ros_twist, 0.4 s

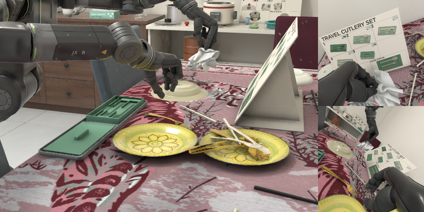R 461 -253 888, 21 27 -94, 57 75 35, 19, tips 15 30 125, 24 64 126, 6 64 125, -10 40 66, -22 39 60. L 583 67 934, -5 -29 -95, -99 10 3, 0, tips 15 -41 125, 24 -50 126, 3 -46 125, -10 -43 56, -22 -42 51. Base. Camera 479 -1302 1197, -3 95 -32, 100 3 -1

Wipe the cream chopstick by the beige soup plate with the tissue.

right_twist: {linear: {x: 0.000, y: 0.001, z: 0.000}, angular: {x: 0.00, y: 0.00, z: 0.00}}
right_gripper: {position: 0.019}
right_thumb: {thumb_x: 0.000, thumb_y: 0.000, thumb_z: 0.000}
right_index: {index_x: 0.000, index_y: 0.000, index_z: 0.000}
right_middle: {middle_x: 0.000, middle_y: 0.000, middle_z: 0.000}
right_ring: {ring_x: 0.000, ring_y: 0.000, ring_z: 0.000}
right_little: {little_x: 0.000, little_y: 0.000, little_z: 0.000}
left_twist: {linear: {x: -0.009, y: 0.189, z: 0.043}, angular: {x: -0.31, y: -0.01, z: -0.46}}
left_gripper: {position: 0.000}
left_thumb: {thumb_x: 0.000, thumb_y: 0.000, thumb_z: 0.000}
left_index: {index_x: 0.000, index_y: 0.000, index_z: 0.000}
left_middle: {middle_x: 0.000, middle_y: 0.000, middle_z: 0.000}
left_ring: {ring_x: 0.000, ring_y: 0.000, ring_z: 0.000}
left_little: {little_x: 0.000, little_y: 0.000, little_z: 0.000}
cmd_vel: {linear: {x: 0.000, y: 0.000}, angular: {z: 0.000}}
